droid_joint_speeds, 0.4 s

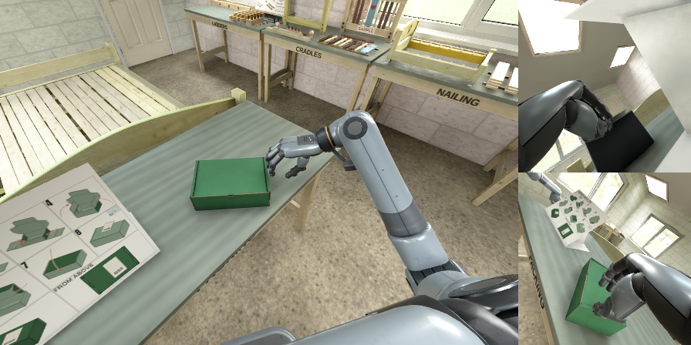R joints 8 33 4 122 80 -85 -39, 499 -185 950, 11 29 -95, 32 89 31, 30, tips 17 24 124, 26 70 125, 6 70 124, -15 71 121. L joints -4 42 54 48 129 -79 -100, 416 670 861, 88 -18 -44, -43 9 -90, 0, tips 17 -41 122, 24 -54 125, 6 -54 124, -13 -51 121. Torso joints 643. Base. Head -15 48. Camera 126 -21 1396, 65 -17 -74, -26 -97 0

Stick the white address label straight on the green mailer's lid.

[0.00, 0.00, 0.01, 0.01, 0.01, 0.00, 0.00, 0.69, 0.000, 0.000, 0.000, 0.000, 0.000, 0.000, 0.000, 0.000, 0.000, 0.000, 0.000, 0.000, -0.20, -0.02, -0.03, 0.43, 0.11, 0.20, 0.23, 1.00, 0.000, 0.000, 0.000, 0.000, 0.000, 0.000, 0.000, 0.000, 0.000, 0.000, 0.000, 0.000, -0.001, 0.000, 0.000, 0.000, 0.00, 0.00]
